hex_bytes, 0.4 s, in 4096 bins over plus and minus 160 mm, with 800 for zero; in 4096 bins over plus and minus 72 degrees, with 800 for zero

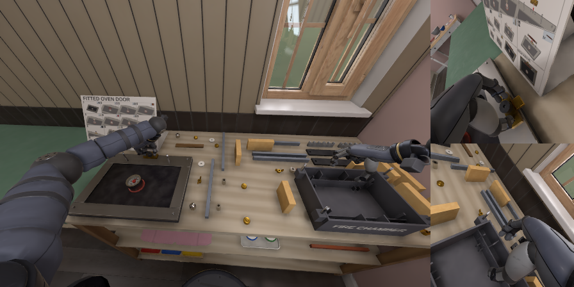R 463 411 312, 0 100 0, -45 0 89, 63, tips 15 8 124, 23 86 126, 6 86 125, -10 40 66, -21 39 60. L -340 536 519, 0 100 0, 99 0 -15, 33, tips 15 -22 124, 24 -71 126, 6 -70 125, -10 -40 66, -21 -39 59. Base. Head 8 42. Camera 597, 0 67 74, 100 0 0

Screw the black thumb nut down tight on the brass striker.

800800800800800800572800800800800800800800800800800800800800800800800800800800800800BE28007C580080084C800800832800800800800800800800800800800800800
